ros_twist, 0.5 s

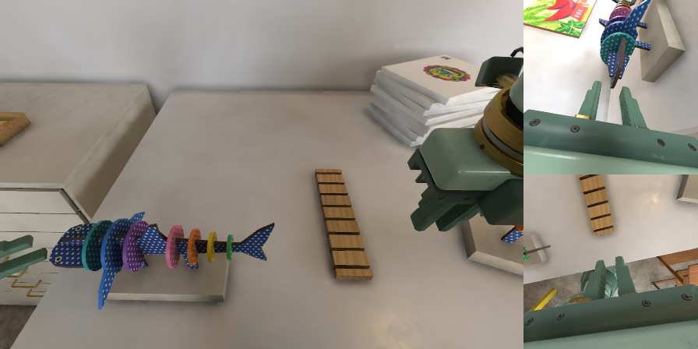R 330 -196 251, 17 -2 -98, -3 -100 1, 16. L 370 378 114, 48 -87 0, 0 0 -100, 29. Base. Head 0 43. Camera 158 0 485, 73 0 -69, 0 -100 0

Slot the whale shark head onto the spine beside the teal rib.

right_twist: {linear: {x: 0.000, y: 0.000, z: 0.000}, angular: {x: 0.00, y: 0.00, z: 0.00}}
right_gripper: {position: 0.016}
left_twist: {linear: {x: 0.001, y: 0.061, z: 0.099}, angular: {x: 0.00, y: 0.00, z: 0.00}}
left_gripper: {position: 0.040}
cmd_vel: {linear: {x: 0.000, y: 0.000}, angular: {z: 0.000}}
head: {pan: 0.00, tilt: 0.00}
